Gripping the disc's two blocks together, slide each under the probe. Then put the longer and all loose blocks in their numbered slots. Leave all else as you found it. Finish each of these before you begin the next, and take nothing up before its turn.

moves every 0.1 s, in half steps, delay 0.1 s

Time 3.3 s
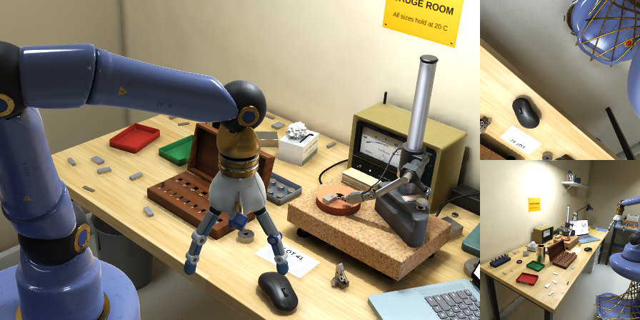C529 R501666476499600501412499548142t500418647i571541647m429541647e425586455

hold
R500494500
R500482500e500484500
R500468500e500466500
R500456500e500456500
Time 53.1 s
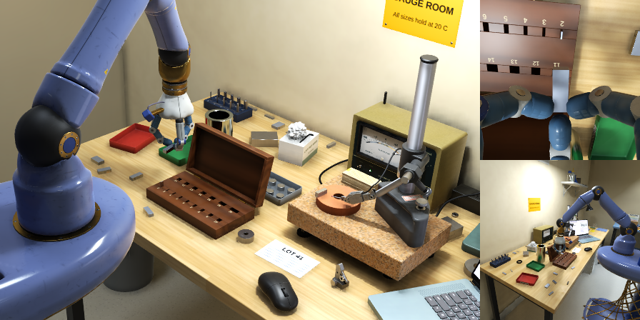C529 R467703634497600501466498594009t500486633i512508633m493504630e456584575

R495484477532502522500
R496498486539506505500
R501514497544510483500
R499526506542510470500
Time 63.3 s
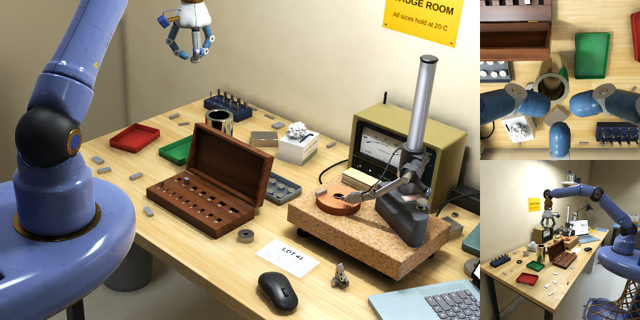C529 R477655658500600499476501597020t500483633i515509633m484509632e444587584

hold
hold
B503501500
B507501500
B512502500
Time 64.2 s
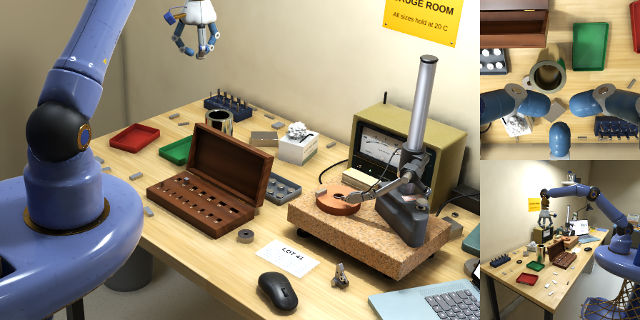C529 R481655664500600500476500597020t500483633i515509633m484509632e448587591

B533505500
B537506500
B539506500
B542506500
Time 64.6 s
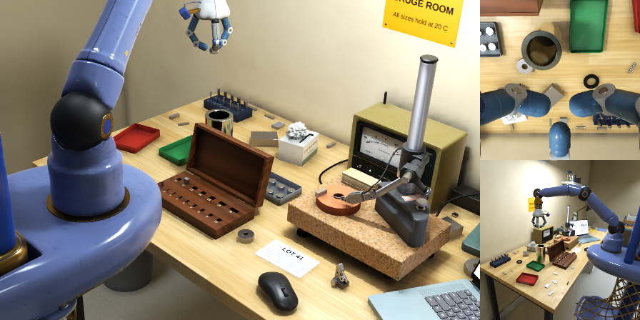C529 R489655676500600500476500597020t500483633i515509633m484509632e456587602

B543507501
B543507501
B543507500
B542506500
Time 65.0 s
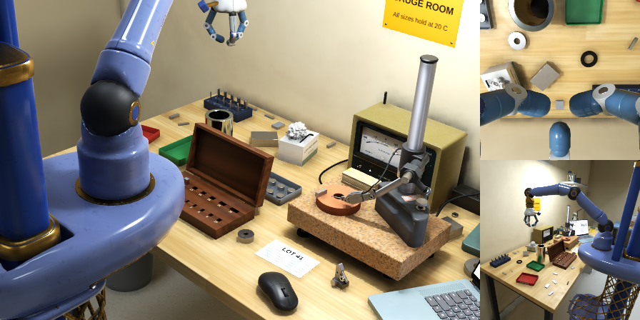C529 R500655691500600500475500597020t500483633i515509633m484509632e468587617

B542506500
B541506501
B538506501
B535506500
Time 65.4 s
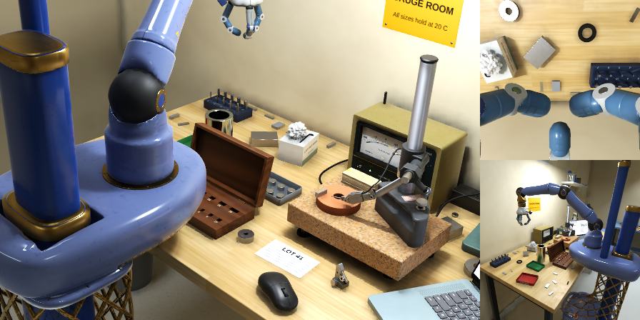C529 R511655706500600500475500597020t500483633i515509633m484509632e478587632

B532505500
B528504500
B524504500
B519503500
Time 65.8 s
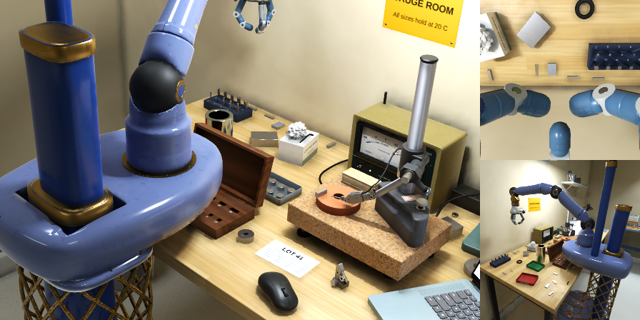C529 R520655717500600500475500597020t500483633i515509633m484509632e487587643

B514502500
B508501500
hold
hold
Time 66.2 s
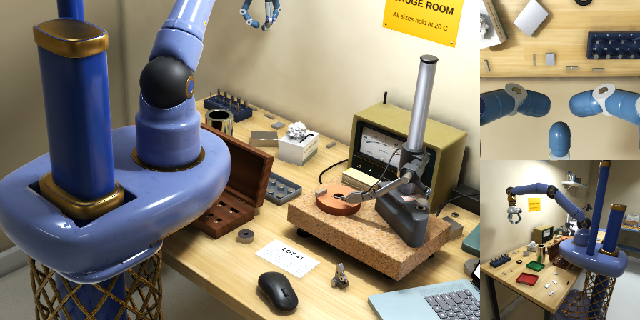C529 R523655722500600500475500597020t500483633i515509633m484509632e491587648

hold
hold
R504500499
R506500498
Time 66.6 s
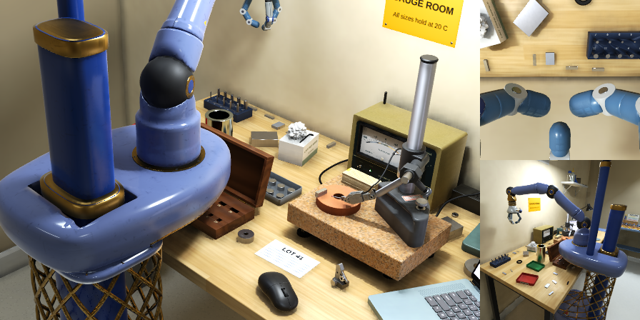C529 R523655722500600500475500597020t500483633i515509633m484509632e491587648

R504500499
hold
hold
R516518492501496494500
R533538485504492488500
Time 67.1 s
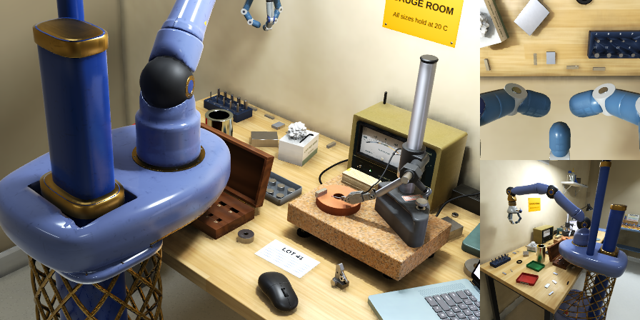C529 R524655722500600500475500597020t500483633i515509633m484509632e491587648

R552558477506490479500
R565574471507486474500
R573586466507484471500
R576590466507486471500
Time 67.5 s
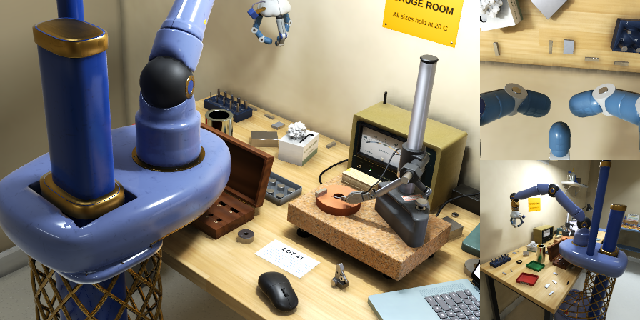C529 R535667718513599504468501595020t500483633i515509633m484509632e491585646

R579592464512486475500
R581592463516484480500
R580592461521484488500
R581592463526486495500
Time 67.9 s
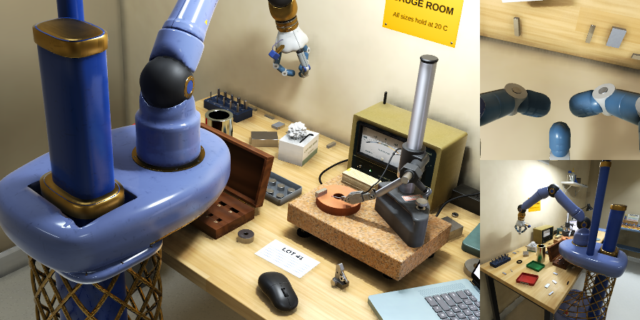C529 R552687711529595514457500590020t500483633i515509633m484509632e495585645

R584594461531486499500
R582594460532486501500
R572586464530488502500
R559576473526490502500
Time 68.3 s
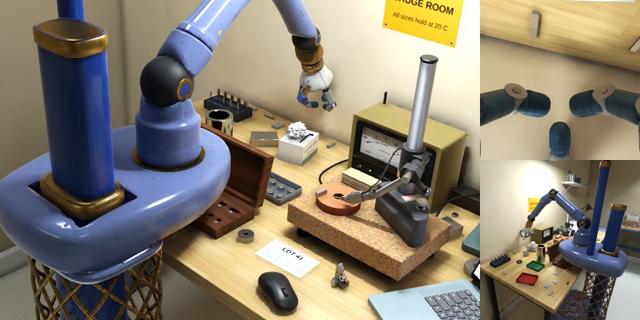C529 R569707703528590535448484584020t500483633i515509633m484509632e517594637

R537562483517494501500
R518546495m499499501
R507528503m499498501
R504510502499500503500m498498501
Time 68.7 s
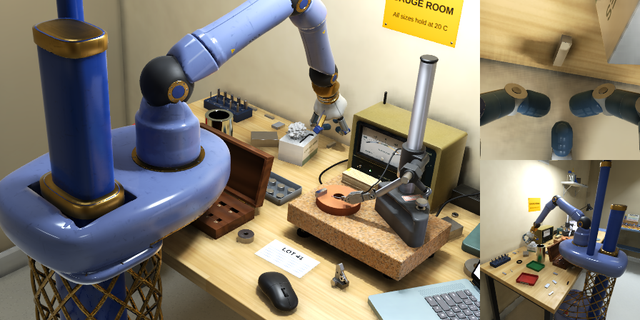C529 R577721700526584547444474578019t500483633i515509633m486510632e532605627

R504502502
hold
R505504504m498498500
R505522504
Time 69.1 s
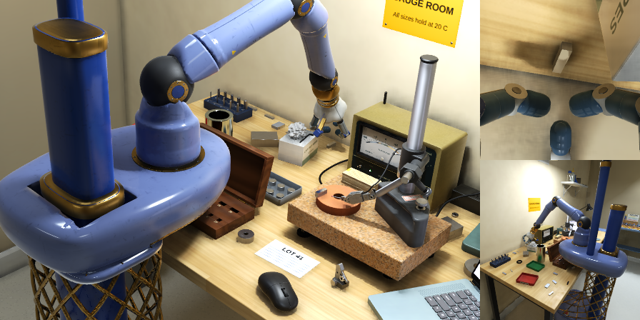C529 R577722700526584547443473578019t500483633i515509633m485509633e533606627

R504542507498502504500
R504546507
R504536507
R504532507
